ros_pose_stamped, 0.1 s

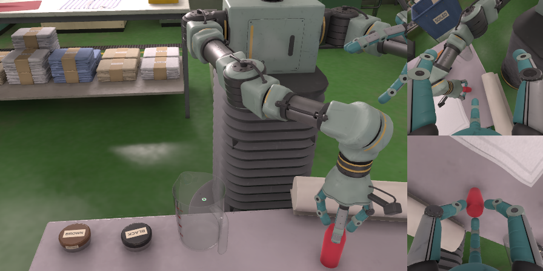R 629 34 106, 1 0 -100, 4 -100 0, 39, tips 0 -27 147, 24 14 147, -24 14 147. L 469 92 399, -12 -78 -62, -99 6 11, 142, tips 0 82 147, 71 -41 147, -71 -41 147. Camera 1167 -278 677, -85 5 -53, 7 100 -1
right_pose: {position: {x: 0.6288, y: 0.0336, z: 0.1062}, orientation: {x: 1.000, y: 0.018, z: 0.005, w: 0.001}}
right_gripper: {position: 0.0390}
right_thumb: {thumb_x: 0.0000, thumb_y: -0.0266, thumb_z: 0.1469}
right_index: {index_x: 0.0241, index_y: 0.0142, index_z: 0.1467}
right_middle: {middle_x: -0.0241, middle_y: 0.0142, middle_z: 0.1467}
left_pose: {position: {x: 0.4694, y: 0.0916, z: 0.3987}, orientation: {x: 0.634, y: -0.639, z: 0.260, w: 0.351}}
left_gripper: {position: 0.1421}
left_thumb: {thumb_x: 0.0000, thumb_y: 0.0820, thumb_z: 0.1466}
left_index: {index_x: 0.0711, index_y: -0.0410, index_z: 0.1465}
left_middle: {middle_x: -0.0711, middle_y: -0.0411, middle_z: 0.1465}

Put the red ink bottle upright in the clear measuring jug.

right_pose: {position: {x: 0.6291, y: 0.0343, z: 0.1014}, orientation: {x: 1.000, y: 0.018, z: 0.005, w: 0.000}}
right_gripper: {position: 0.0300}
right_thumb: {thumb_x: 0.0000, thumb_y: -0.0207, thumb_z: 0.1469}
right_index: {index_x: 0.0201, index_y: 0.0111, index_z: 0.1467}
right_middle: {middle_x: -0.0201, middle_y: 0.0112, middle_z: 0.1467}
left_pose: {position: {x: 0.4692, y: 0.0918, z: 0.3988}, orientation: {x: 0.634, y: -0.639, z: 0.260, w: 0.350}}
